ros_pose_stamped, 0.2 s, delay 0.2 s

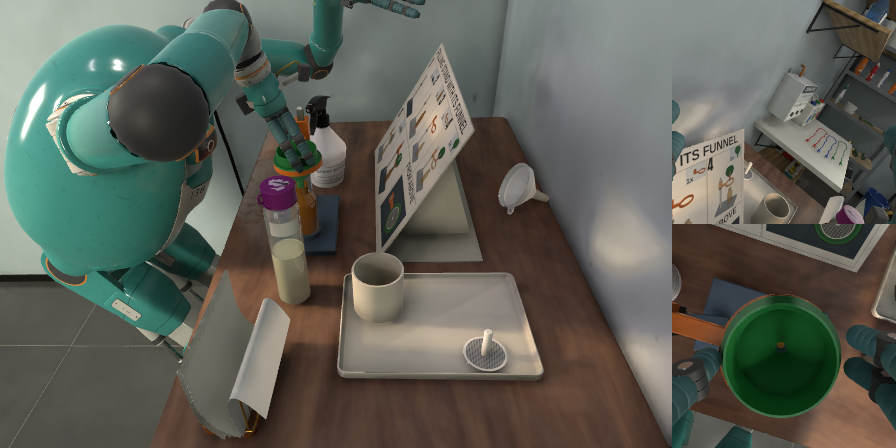R 372 -105 201, 31 12 -94, 41 -91 2, 80, tips 0 -50 146, 12 48 147, -12 47 147. L 518 64 413, 51 -86 4, -78 -44 45, 126, tips 0 75 145, 12 -74 147, -12 -74 147. Camera 557 -866 613, -13 79 -60, 99 11 -7
right_pose: {position: {x: 0.3718, y: -0.1055, z: 0.2011}, orientation: {x: -0.963, y: -0.208, z: -0.168, w: 0.027}}
right_gripper: {position: 0.0803}
right_thumb: {thumb_x: 0.0000, thumb_y: -0.0499, thumb_z: 0.1456}
right_index: {index_x: 0.0115, index_y: 0.0476, index_z: 0.1468}
right_middle: {middle_x: -0.0115, middle_y: 0.0475, middle_z: 0.1466}
left_pose: {position: {x: 0.5177, y: 0.0635, z: 0.4132}, orientation: {x: 0.665, y: -0.195, z: 0.526, w: 0.493}}
left_gripper: {position: 0.1261}
left_thumb: {thumb_x: 0.0000, thumb_y: 0.0751, thumb_z: 0.1454}
left_index: {index_x: 0.0115, index_y: -0.0741, index_z: 0.1465}
left_middle: {middle_x: -0.0115, middle_y: -0.0741, middle_z: 0.1465}

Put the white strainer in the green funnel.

right_pose: {position: {x: 0.3943, y: -0.1223, z: 0.2435}, orientation: {x: -0.964, y: -0.204, z: -0.171, w: 0.022}}
right_gripper: {position: 0.0554}
right_thumb: {thumb_x: 0.0000, thumb_y: -0.0366, thumb_z: 0.1456}
right_index: {index_x: 0.0115, index_y: 0.0357, index_z: 0.1468}
right_middle: {middle_x: -0.0115, middle_y: 0.0355, middle_z: 0.1467}
left_pose: {position: {x: 0.5179, y: 0.0636, z: 0.4130}, orientation: {x: 0.665, y: -0.195, z: 0.527, w: 0.493}}
